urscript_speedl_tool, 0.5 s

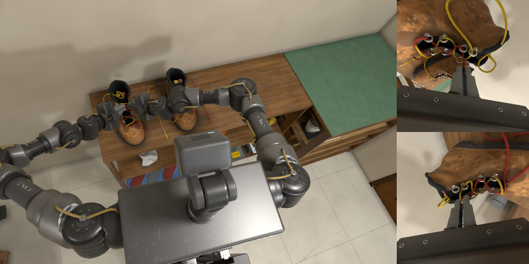R -192 1013 592, -72 59 37, 26 72 -65, 4. L -227 1014 579, 43 52 74, -25 -72 65, 5. Base. Camera 1196, 9 90 43, 99 -10 0

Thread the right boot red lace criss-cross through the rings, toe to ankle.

speedl(in_tool([0.001, -0.001, 0.000, 0.00, 0.00, 0.00]), a=5) # right
rq_move(215) # right
speedl(in_tool([0.000, 0.001, 0.000, 0.00, 0.00, 0.00]), a=5) # left
rq_move(255) # left
set_base([0.000, 0.000, 0.000])
